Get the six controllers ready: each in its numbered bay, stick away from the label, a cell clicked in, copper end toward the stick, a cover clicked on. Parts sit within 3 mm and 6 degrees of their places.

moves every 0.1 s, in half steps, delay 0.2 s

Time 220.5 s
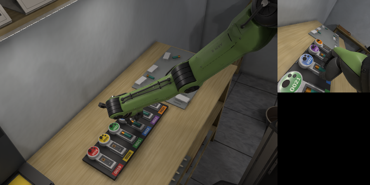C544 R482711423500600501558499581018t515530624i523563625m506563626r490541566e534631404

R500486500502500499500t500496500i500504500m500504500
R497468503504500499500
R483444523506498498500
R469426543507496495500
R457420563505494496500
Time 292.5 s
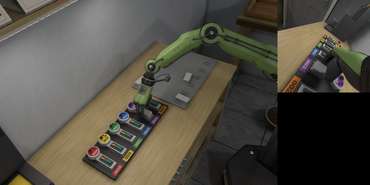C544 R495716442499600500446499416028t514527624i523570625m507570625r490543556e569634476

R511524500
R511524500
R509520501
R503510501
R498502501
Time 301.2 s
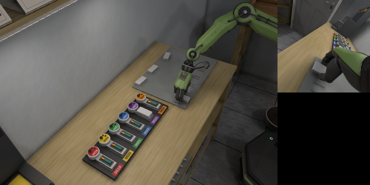C544 R545721470501600498441499419028t514525624i524567625m507568625r490540561e613630511

R476424498499492498500
R483432506502486499500t504537485m500480491r500501498
R490450514503486501500
R495470515503488501500
R499486509503492501500r500501499
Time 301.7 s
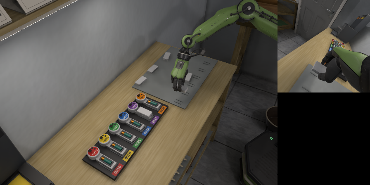C544 R541703470503600495448497415028t516525624i524567625m505567625r490541558e614625508

R499494503
R500498500500500500500
hold
hold
B504500499
B514500498
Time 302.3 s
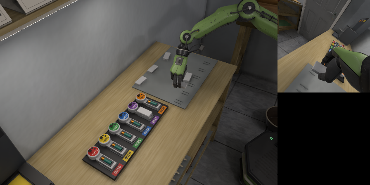C544 R540699472502600497453498412028t515525624i524567625m506567625r490543556e614625508

B529500496
B542500493
B552500491
B557499491
B557499491
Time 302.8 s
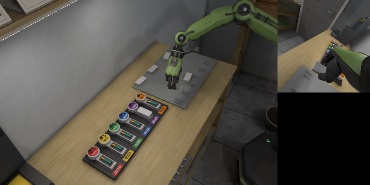C544 R531699468502600496452498412028t515525624i524567625m506567625r490543556e605625503

B552499492
B544500494
B532500496
B517500498
hold
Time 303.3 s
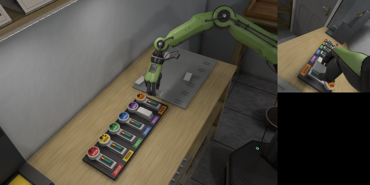C544 R507699459502600497450498414028t515525624i524567625m506567625r490543556e582625492

hold
hold
hold
hold
hold
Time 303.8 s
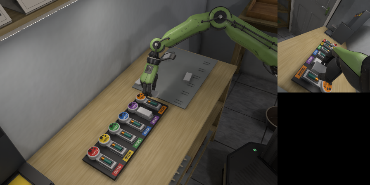C544 R504699458502600497449498414028t515525624i524567625m506567625r490543556e579625490

R502500499
R503512501
R504528505500502500500
R507552506503504501500
R508566504506504504500
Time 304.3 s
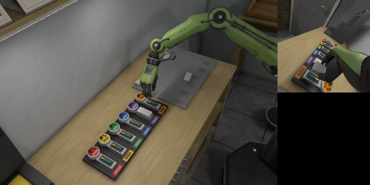C544 R504700457502600497449498414028t515525624i524567625m506567625r490543556e579625490

R506556500507504506500
R504536499504502505500
R502518499503502503500
R500510500t502537484i497482494
hold
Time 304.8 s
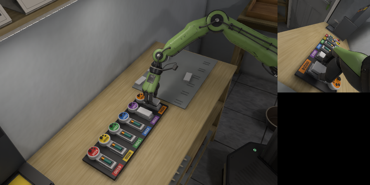C544 R505713458499600500447499415028t515525624i524567625m506567625r490543556e578629492

hold
hold
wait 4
R499502498503498501500
R499506498503498503500
R499508498
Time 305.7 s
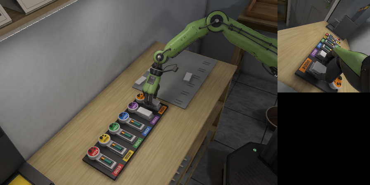C544 R505715458498600501446500416028t515525624i522567625m506567625r490543556e578629491

R502508499503500501500
R504512501
R506514500
R511520500
R513524500
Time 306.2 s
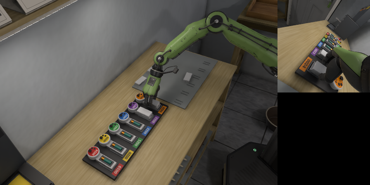C544 R505716458496600503447501415028t514525624i522567625m506567625r490543556e577629491

hold
Rt506537485
R504512501
R501502502
R500502500
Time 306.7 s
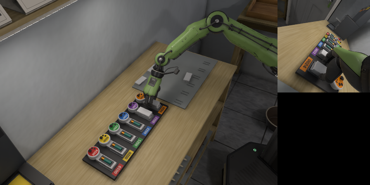C544 R506717458495600503447500415028t513525624i522567625m506567625r490543556e577630491

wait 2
R500502500
R500500500500500500500
hold
R502500499
hold
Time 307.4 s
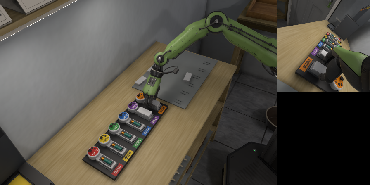C544 R505716458496600503447501415028t515524624i522567625m506567625r490543556e577630491

R501500497500500500500
hold
R502500499t503538485i499482494
hold
hold
hold
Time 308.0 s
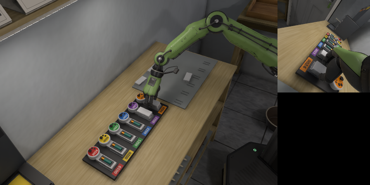C544 R506716458496600503447500415028t515524624i522567625m506567625r490543556e577629491

Rt502529490i499486496m500485494
Rt500510498i500495499m500495499
Rt500499500i500501500m500501500
Rt500498500i499502500m499502500
Rt500497500i499503500m500503500
Rt500497500i500504500m500504500
Rt500492500i501509500m500508500r500498504
Rt500495500i501506500r500497506
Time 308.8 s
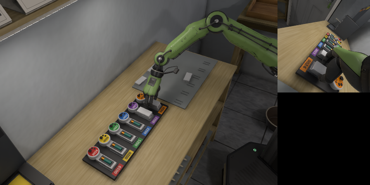C544 R506716458496600503447500415033t515521624i523569625m506569625r490543556e577630491

Rm500504500r500498508
hold
R500498500500500500500t500501500r500500504
R500488500497498499500
R496472499
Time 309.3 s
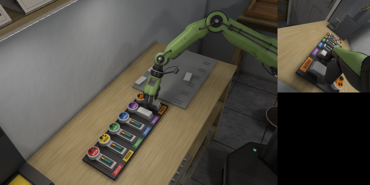C544 R506717458496600503447500415047t515515624i524577625m506577625r490540564e577630491

R486448497495500498500
R476428494495506498500
R465444485498522494500
R458476477500540494500
R453496470498550494500
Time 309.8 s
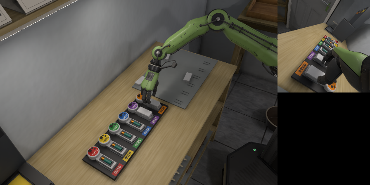C544 R503706457498600499446498416046t515516624i524577625m506577625r490540566e578626490

R452500468495550498500
R459500470494542500500
R467500474494534502500
R476498481494524502500
R485500488496514501500
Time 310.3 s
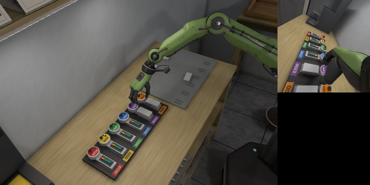C544 R491703450502600496417499444046t515516624i524577625m506577625r490540566e574624478

R493500494
R499500498
hold
hold
B501500497
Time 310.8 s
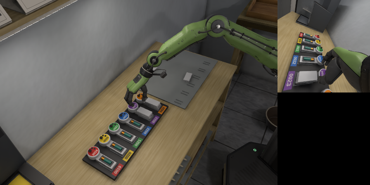C544 R488703447500600494411497454046t515516624i524577625m506577625r490540566e572624474

B503500489
B505500477
B508500465
R501500504 B511500454
B513499445
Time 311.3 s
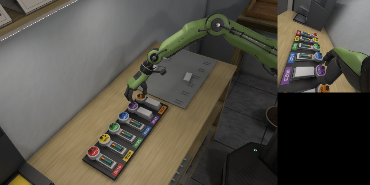C544 R487703452500600494410497457046t515516624i524577625m506577625r490540566e573624477

R499500503 B515499437
B516499431
B517499426
B518499423
B519499422
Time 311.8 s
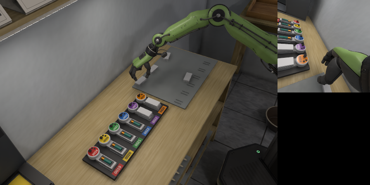C544 R492703491498600494403497477046t515516624i524577625m506577625r490540566e581624496

R500500500 B519499422
B518499425
B517499429
B515499436
R499500498500502500500 B513499444
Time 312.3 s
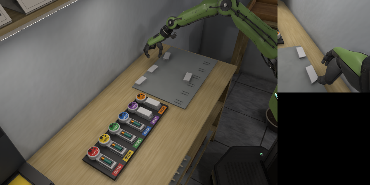C544 R510703538497600494400497506046t515516624i524577625m506577625r490540566e597624519

B511499454
B509499464
B506500476
R497500497 B503500489
R496498495
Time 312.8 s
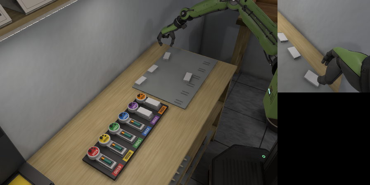C544 R532703569495600495404497527046t515516624i524577625m506577625r490540566e612624531

hold
hold
hold
R501510496
R498522490502502499500
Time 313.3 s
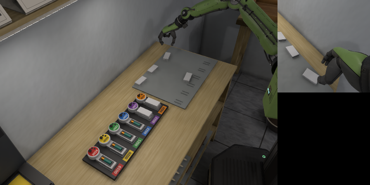C544 R532703569495600495404497528046t515516624i524577625m506577625r490540566e613624532

R498542482503502497500
R498558477505504496500
R498564484505506496500
R499560492506506493500
R499544496
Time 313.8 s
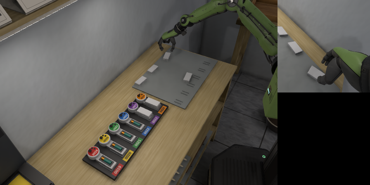C544 R532713566497600498405498530046t515516624i524577625m506577625r490540566e610625531

R499526498504502499500
R499514498
R502508499
R500502500500500500500
hold
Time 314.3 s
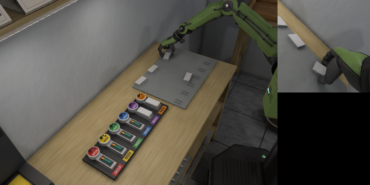C544 R532722565500600501406500533046t515516624i524577625m506577625r490540566e605629530

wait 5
Rt500505500i500496500m500495500
hold
Rt500505500i500496500m500495500
Rt500504500i500496500m500495500
Rt500504500i500496500m500495500
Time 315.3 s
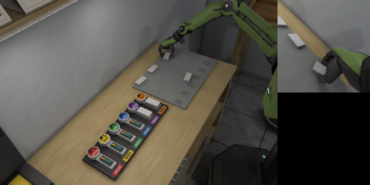C544 R532722565500600501406500533038t515520624i524573625m506573625r490540566e605629530

Rt500504500i500496500m500495500
Rt500499500i500496500m500499499
Rt501506499i500498500m500496499
Rt502522494i499492498m500490496r500501498
Rt504536487i498486495m499483493r500500497
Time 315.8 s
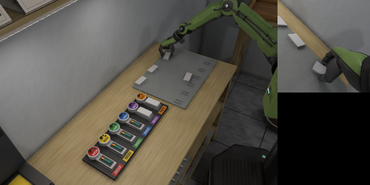C544 R532722565500600501406500533032t515522625i524568625m506569625r490540566e605629530

R500496500t504538484i498483494m499481492r500500497
R500490500t504538485i498481494m499480492r500500497
R501474502499498503500r500500497
R499454503498494505500r500500497
R499434504495490504500t504538484i497482494r500501497
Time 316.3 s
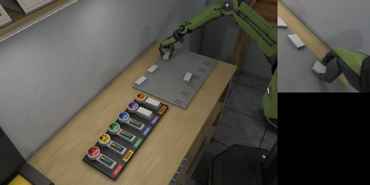C544 R532721565500600501405500532028t515525624i524568625m506568625r490540562e606629530

R503416508494484502500
R521426505496472499500m500481492r500501498
R551460499499460498500
R560490491502456499500t503537484r500501498
R553500489500460500500
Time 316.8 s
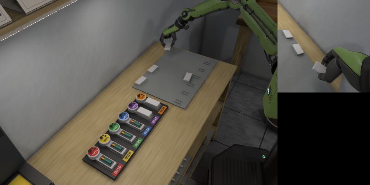C544 R535703566498600497401499516028t515525624i523568625m506567625r490542558e613623532

R538500488500470500500
R524500489501478502500
R512500493501488502500
hold
hold
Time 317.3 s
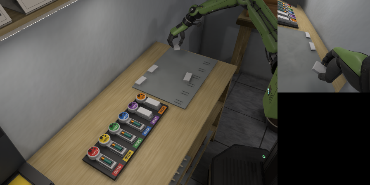C544 R546703564498600498401497486028t515525624i523568625m506568625r490542556e626623537

R500498500
hold
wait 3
B500500505
B499500515
B498500527
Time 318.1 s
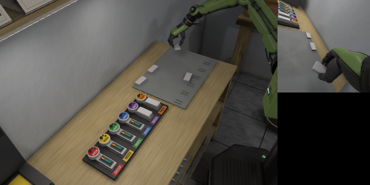C544 R546703564498600497401497485028t515525624i523568625m506568625r490542556e626624538

R499500496 B498500537
B497500547
R497500497 B497500556
B496500563
B496500569
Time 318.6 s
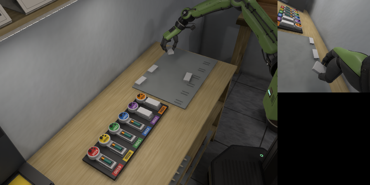C544 R535703553498600497403497477028t515525624i523568625m506568625r490542556e615624533

B495500574
R499498498 B495500578
B495500579
B495500580
B495500579
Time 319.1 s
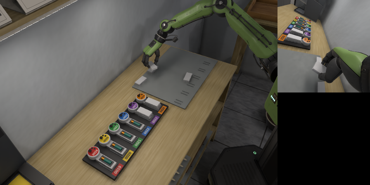C544 R504703513499600497413497450028t515525624i523568625m506568625r490542556e588623518

B496500576
B496500572
B496500566
B496500558
B497500550
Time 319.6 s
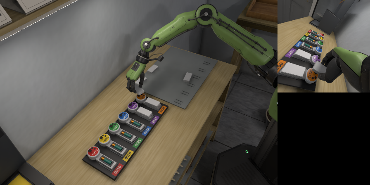C544 R485703464500600497431497428028t515525624i523568625m507568625r490542556e565623493

R501500502 B497500541
B498500531
R501500504 B499500520
B499500509
R499500503
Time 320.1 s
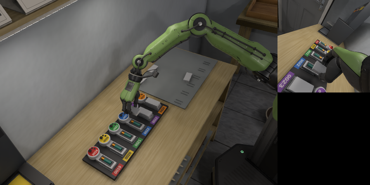C544 R482703433500600497445497417028t515525624i523568625m507568625r490542556e554623475

hold
hold
hold
R505506492
R512516485501500502500
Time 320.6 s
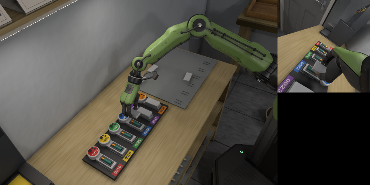C544 R482703431500600497446497416028t515525624i523568625m507568625r490542556e554624474

R515534477506500504500
R515546477508498505500
R512542485508498505500
R504530494507500506500
R502518499t502537485r500501500
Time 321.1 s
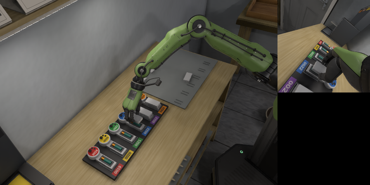C544 R484710427498600500447499415028t515525624i523568625m507568625r490542556e553624472

R502508499503500501500
R500502500
R499500498
hold
hold
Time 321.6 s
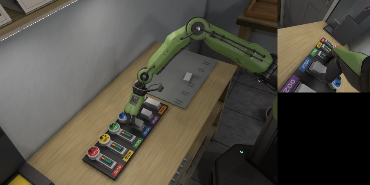C544 R485714426495600504447501415028t514525624i523568625m507568626r490543556e552624471

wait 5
R500504500500502500500
R501506497t505537484i499483494
R501508497500502500500
R502508499503502501500
R504510501
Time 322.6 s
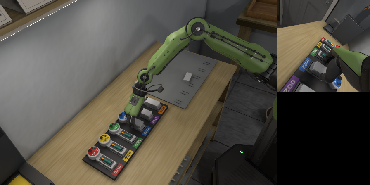C544 R485715426495600504446501416028t514525624i523568625m507568626r490543556e552625470

R507516502
R510522505499498498500
R512526504
hold
R510522503
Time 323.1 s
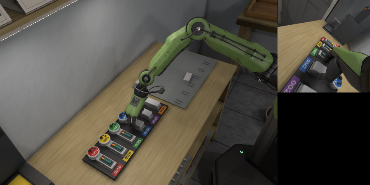C544 R485716426493600505445500416028t513525624i524567624m507568625r490543556e552625470

R504514501
R500506500
R497506499
R500506500
R500502500
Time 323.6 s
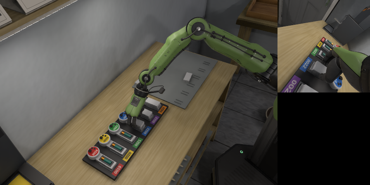C544 R485716426494600504446500416028t513525624i524567624m507568625r490543556e552625471

hold
hold
R499502498
R497504497503500501500
R497504497
R499502496
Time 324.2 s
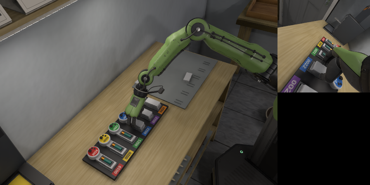C544 R485716426495600505446501416028t513525624i524567624m507568625r490543556e552625470

R499502498503498501500
R500504500504494501500
R503502501504492501500
R503502503502494499500
R504504505497500499500
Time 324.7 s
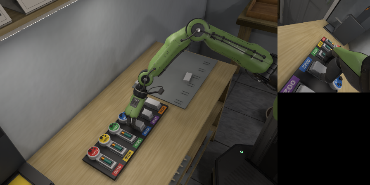C544 R485716426494600507447502415028t514524624i524567624m507567625r490543556e551625468

R505504507495506498500
R503504508495506498500
R502504506496506499500
R501504504496506499500
R501504502497508497500
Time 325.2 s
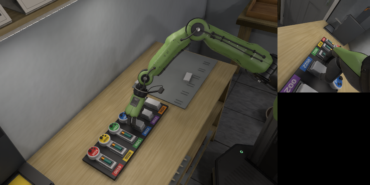C544 R485716426495600504446501416028t514525624i524567624m507568625r490543556e552625470

R500504500497508499500
R499504498
R499502498503498501500
R502504499506490500500
R504510501
